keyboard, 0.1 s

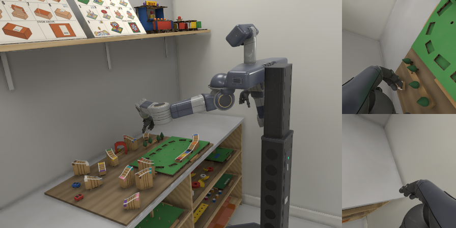R 512 552 1987, 1 100 0, -29 0 96, 96, tips 15 -12 123, 21 106 124, 4 106 125, -13 107 122, -28 104 102. L -198 574 1636, -37 90 22, -51 0 -86, 53, tips 15 -13 124, 24 -81 125, 6 -81 126, -10 -40 66, -21 -39 59. Base. Camera 725, -2 28 96, 100 8 0

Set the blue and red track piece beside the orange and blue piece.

L> a21 r2 w2 q4
